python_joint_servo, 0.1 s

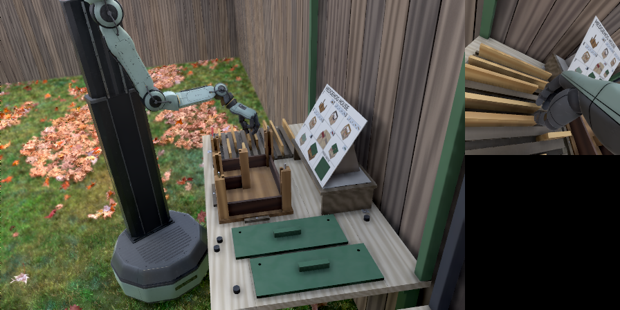R joints -80 10 79 -34 -62 56, 268 534 90, 7 5 -100, 84 54 9, 15, tips 19 39 149, 30 73 150, 8 74 150, -13 49 80. Torso joints 795. Base. Camera 1602 -486 897, -72 48 -49, 60 80 -9
arm.servo_j([-1.393, 0.173, 1.377, -0.588, -1.081, 0.981])
arm.gripper.move(0.015)
arm.move_thumb(0.019, 0.039, 0.149)
arm.move_index(0.030, 0.073, 0.150)
arm.move_middle(0.008, 0.074, 0.150)
arm.move_ring(-0.013, 0.049, 0.080)
torso.move(0.795)
base.move(0.000, 0.000, 0.000)

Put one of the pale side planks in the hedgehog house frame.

arm.servo_j([-1.403, 0.194, 1.349, -0.516, -1.005, 0.835])
arm.gripper.move(0.016)
arm.move_thumb(0.019, 0.038, 0.149)
arm.move_index(0.030, 0.073, 0.149)
